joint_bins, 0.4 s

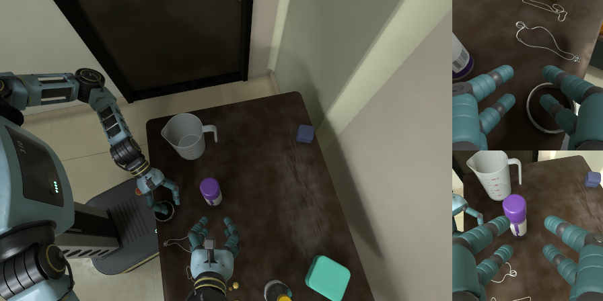R joints -2 72 31 108 -65 86 -131, 439 -340 288, 39 66 -64, 87 -50 1, 35, tips 19 -26 131, 19 25 131, -19 26 131, -19 -25 131. L joints 48 19 -82 113 -139 47 -79, 336 -178 61, 14 -78 -61, -98 -17 0, 29, tips 19 23 131, 19 -23 131, -19 -22 131, -19 23 131. Torso joints 622. Camera 455 -403 922, 14 32 -94, 88 -48 -3

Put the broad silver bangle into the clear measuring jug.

128 128 128 128 128 128 128 79 128 128 128 128 128 128 128 128 128 128 128 128 122 128 123 120 123 119 124 40 128 126 128 128 132 128 128 132 128 128 125 128 128
